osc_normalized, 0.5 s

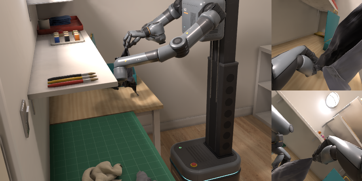R 542 -10 1129, 61 -15 -78, 80 9 60, 0, tips 15 42 124, 24 49 124, 6 50 124, -13 47 121. L 613 22 907, -49 -51 -70, -72 69 0, 0, tips 17 -43 121, 24 -56 124, 6 -54 123, -13 -53 121. Base. Camera 970 1757 1581, -24 -90 -38, -96 28 -6

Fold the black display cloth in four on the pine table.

[-0.111, 0.107, -0.022, -0.004, 0.095, 0.201, 1.00, 0.000, 0.000, 0.000, 0.000, 0.000, 0.000, 0.000, 0.000, 0.000, 0.000, 0.000, 0.000, 0.004, 0.106, 0.076, 0.020, -0.094, -0.043, 1.00, 0.000, 0.000, 0.000, 0.000, 0.000, 0.000, 0.000, 0.000, 0.000, 0.000, 0.000, 0.000, 0.000, 0.000, 0.000]
